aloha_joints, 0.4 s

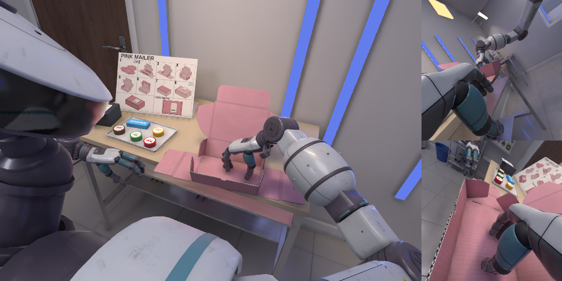R joints 88 43 -57 100 86 -70 -31, 722 -97 823, 0 0 -100, 22 98 0, 59, tips 21 18 154, 30 97 155, 6 98 154. L joints 55 81 -52 113 163 -36 -107, 556 277 781, 21 -55 -81, -26 76 -59, 76, tips 21 -10 153, 30 -106 155, 6 -107 154. Torso joints 357. Base. Camera 43 -249 1445, 76 30 -58, 39 -92 4
[0.965, 1.420, -0.915, 1.967, 2.847, -0.631, -1.872, 0.64, 0.021, -0.010, 0.153, 0.030, -0.106, 0.155, 0.006, -0.107, 0.154, 1.538, 0.749, -0.991, 1.752, 1.495, -1.215, -0.538, 0.49, 0.021, 0.018, 0.154, 0.030, 0.097, 0.155, 0.006, 0.098, 0.154, 0.357, 0.000, 0.000, 0.000]

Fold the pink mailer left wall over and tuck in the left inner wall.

[0.853, 1.367, -0.802, 1.926, 2.837, -0.663, -1.885, 0.64, 0.021, -0.010, 0.154, 0.030, -0.106, 0.155, 0.006, -0.106, 0.154, 1.511, 0.752, -0.985, 1.740, 1.505, -1.184, -0.572, 0.48, 0.020, 0.019, 0.153, 0.031, 0.097, 0.155, 0.006, 0.098, 0.154, 0.357, 0.000, 0.000, 0.000]
